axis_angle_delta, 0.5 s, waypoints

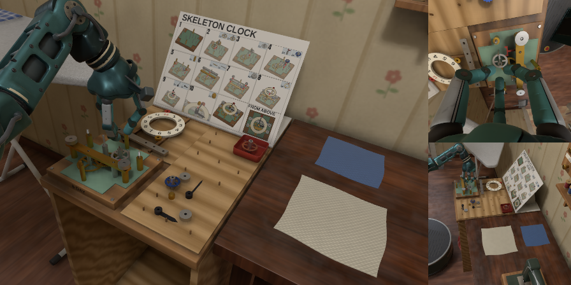R 406 191 869, 0 0 -100, -96 28 0, 17, tips 0 -17 152, 15 8 153, -15 8 153. Base. Camera 169 -356 1263, 56 59 -58, 76 -64 9

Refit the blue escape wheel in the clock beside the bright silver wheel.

position: 3.8 -8.6 -0.2; rotation: -0.02 0.01 -1.00 14.5; gripper: 1.7; thumb: 0.0 0.1 0.0; index: -0.1 -0.1 0.0; middle: 0.1 -0.1 0.0
base: 0.0 0.0 0.0
